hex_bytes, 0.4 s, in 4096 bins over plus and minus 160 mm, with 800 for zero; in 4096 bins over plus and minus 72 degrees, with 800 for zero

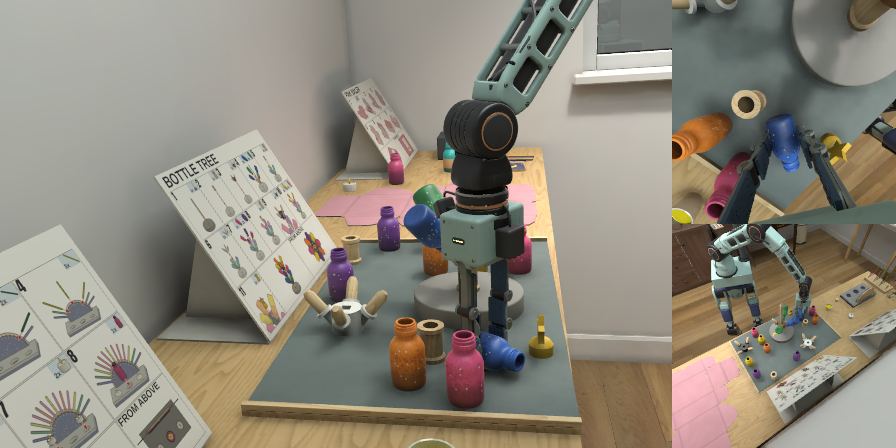R 161 415 819, 0 100 0, 75 0 66, 42. Base. Camera 458, -2 28 96, 100 8 0

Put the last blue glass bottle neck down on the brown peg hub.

8DC80B4FF7EA7F28A5C37800800800
